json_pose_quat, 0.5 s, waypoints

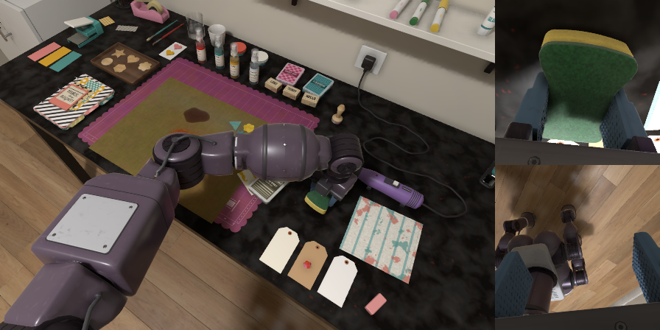R 531 -306 304, 0 0 -100, 0 -100 0, 94. L 769 506 43, 0 0 -100, 57 -82 0, 47. Camera 486 187 726, 12 54 -83, 98 -20 1
{"right": {"position": [0.531, -0.306, 0.304], "rotation": [0.000, -1.000, -0.001, 0.000], "gripper": 0.094}, "left": {"position": [0.769, 0.506, 0.043], "rotation": [0.000, -0.954, -0.299, 0.000], "gripper": 0.047}}

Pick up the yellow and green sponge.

{"right": {"position": [0.530, -0.306, 0.304]}, "left": {"position": [0.722, 0.546, 0.072], "rotation": [0.000, -0.946, -0.325, -0.001], "gripper": 0.062}}
